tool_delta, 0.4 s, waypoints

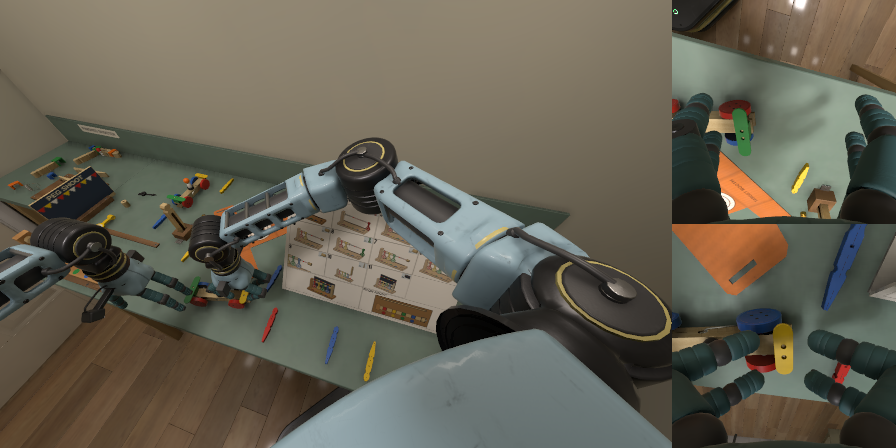R -227 575 256, 0 100 -2, 100 0 -9, 32, tips 19 -24 109, 19 24 109, -19 24 109, -19 -24 109. L -411 530 223, 0 100 0, -100 0 5, 112, tips 19 66 131, 19 -66 131, -19 -66 131, -19 66 131. Base. Head -32 50. Camera 617, 0 77 64, 100 0 0

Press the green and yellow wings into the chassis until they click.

R533573391500501515499t500500501i500500500m500500500r500500500 L468398501495500501500t500500500i500500500m500500500r500500500 B500500500
